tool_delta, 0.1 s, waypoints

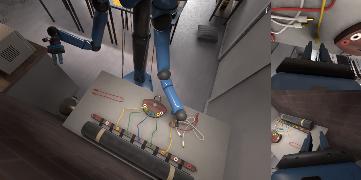R -562 706 557, 15 42 -89, -99 0 -17, 27. L 329 1022 283, 16 91 38, -93 1 36, 27. Base. Camera 1080, -1 90 43, 100 1 0

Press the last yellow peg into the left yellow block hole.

R500500500 L499502504499499501500
